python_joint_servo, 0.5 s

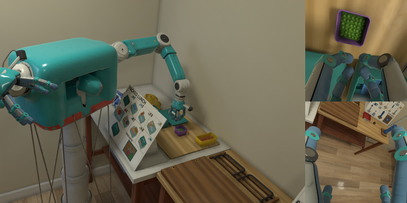R joints 22 71 42 129 -69 98 -76, 316 -351 530, 57 52 -63, 65 -76 -5, 126, tips 0 -73 123, 72 0 123, 0 72 123, -72 0 123. L joints 36 93 -72 109 -96 54 -31, 309 509 103, -3 0 -100, 53 -85 -1, 17, tips 0 15 123, 15 0 123, 0 -15 123, -15 0 123. Torso joints 618. Base. Camera 891 -693 879, -48 75 -46, 82 57 9
right.servo_j([0.378, 1.239, 0.732, 2.259, -1.204, 1.713, -1.320])
right.gripper.move(0.126)
right.move_thumb(0.000, -0.073, 0.123)
right.move_index(0.072, 0.000, 0.123)
right.move_middle(0.000, 0.072, 0.123)
right.move_ring(-0.072, 0.000, 0.123)
left.servo_j([0.633, 1.631, -1.258, 1.899, -1.674, 0.941, -0.549])
left.gripper.move(0.017)
left.move_thumb(0.000, 0.015, 0.123)
left.move_index(0.015, 0.000, 0.123)
left.move_middle(0.000, -0.015, 0.123)
left.move_ring(-0.015, 0.000, 0.123)
torso.move(0.618)
base.move(0.000, 0.000, 0.000)

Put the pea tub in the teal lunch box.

right.servo_j([0.379, 1.239, 0.731, 2.258, -1.204, 1.713, -1.320])
left.servo_j([0.759, 1.471, -1.268, 1.622, -1.594, 1.042, -0.914])
